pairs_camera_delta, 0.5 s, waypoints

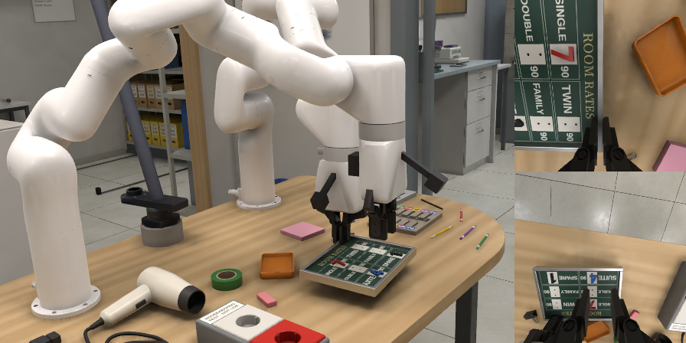R 216 87 976, 6 97 25, -57 24 -79, 28. L 173 123 1163, 1 98 18, -82 -9 57, 6. Camera 490, -6 -97 -25

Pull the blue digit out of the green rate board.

R: position x=-6 y=+9 z=+25 rotation rx=+0.0 ry=-0.1 rz=+0.0 | L: position x=-2 y=-45 z=-13 rotation rx=-0.1 ry=+0.0 rz=-0.1 grip=-6
